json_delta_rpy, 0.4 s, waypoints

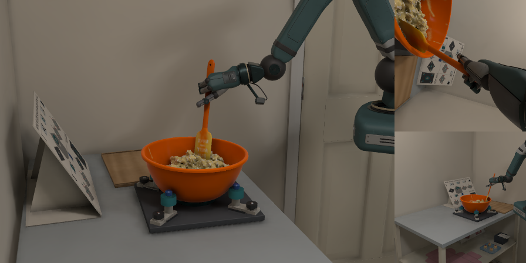R 606 197 277, 88 -23 -41, 33 93 18, 0, tips 64 96 79, 23 47 57, 5 45 53. Base. Camera 29 1611 606, 36 -89 -28, -93 -38 0

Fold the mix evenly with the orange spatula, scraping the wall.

{"arm": {"position": {"x": 79.1, "y": 38.3, "z": -36.8}, "rotation": {"roll": 1.4, "pitch": 9.2, "yaw": -0.9}, "thumb": {"thumb_x": -0.1, "thumb_y": -0.3, "thumb_z": 1.0}, "index": {"index_x": 0.5, "index_y": 1.5, "index_z": -1.3}, "middle": {"middle_x": -0.3, "middle_y": 3.6, "middle_z": -0.7}}}
